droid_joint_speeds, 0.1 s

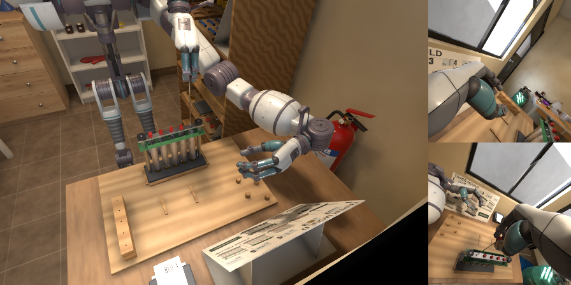R joints 130 2 -106 112 82 -88 122, 509 199 438, 3 -5 -100, 96 -27 4, 3, tips 21 46 152, 33 70 154, 9 68 154. L joints 59 21 3 42 90 -104 -17, 771 276 275, -52 -78 -35, -80 59 -13, 42, tips 22 -27 153, 30 -89 155, 6 -89 154. Torso joints 561. Base. Camera 1145 -17 807, -63 32 -71, 41 91 4

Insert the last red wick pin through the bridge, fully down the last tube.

[-0.02, -0.02, -0.02, 0.00, -0.02, 0.01, 0.02, 1.00, 0.000, 0.000, 0.000, 0.000, 0.000, 0.000, 0.000, 0.000, 0.000, 0.00, 0.00, 0.00, -0.01, 0.00, 0.00, 0.00, 0.64, 0.000, 0.000, 0.000, 0.000, 0.000, 0.000, 0.000, 0.000, 0.000, 0.000, 0.000, 0.000, 0.00]
